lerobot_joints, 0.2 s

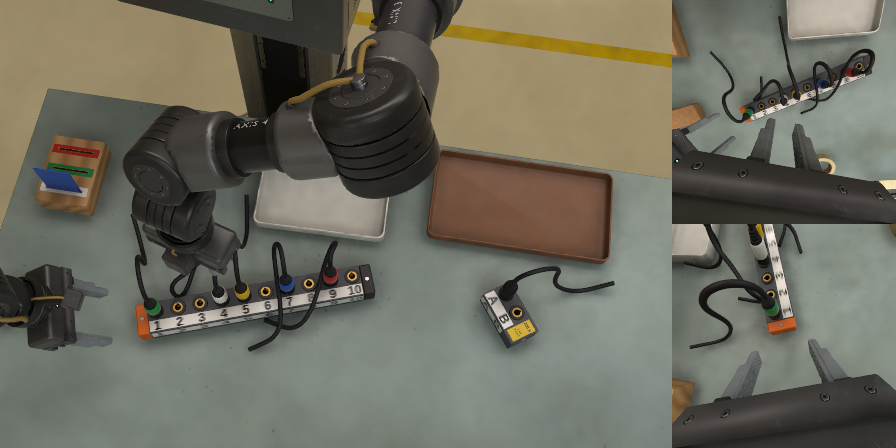R joints 84 18 -104 71 -59 26 30, 561 -80 83, -22 44 -87, 89 45 0, 66. L joints 117 9 -117 109 -60 19 -1, 473 78 226, 0 0 -100, 16 99 0, 25. Torso joints 811. Base. Camera 763 353 1274, -35 -10 -93, -28 96 0
{"right_j1.pos": 84.4, "right_j2.pos": 17.9, "right_j3.pos": -103.5, "right_j4.pos": 70.5, "right_j5.pos": -59.4, "right_j6.pos": 26.3, "right_j7.pos": 30.1, "right_grip.pos": 60, "left_j1.pos": 117.4, "left_j2.pos": 8.7, "left_j3.pos": -117.4, "left_j4.pos": 108.7, "left_j5.pos": -60.1, "left_j6.pos": 18.9, "left_j7.pos": -0.7, "left_grip.pos": 23, "t1.pos": 811.2, "forward.pos": 0.0, "left.pos": 0.0, "turn_left.pos": 0.0}

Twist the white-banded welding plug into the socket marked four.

{"right_j1.pos": 86.1, "right_j2.pos": 18.5, "right_j3.pos": -103.2, "right_j4.pos": 70.8, "right_j5.pos": -60.8, "right_j6.pos": 27.6, "right_j7.pos": 29.9, "right_grip.pos": 60, "left_j1.pos": 117.4, "left_j2.pos": 8.7, "left_j3.pos": -117.4, "left_j4.pos": 108.7, "left_j5.pos": -60.1, "left_j6.pos": 18.9, "left_j7.pos": -0.7, "left_grip.pos": 23, "t1.pos": 811.1, "forward.pos": -0.1, "left.pos": 0.0, "turn_left.pos": 0.0}
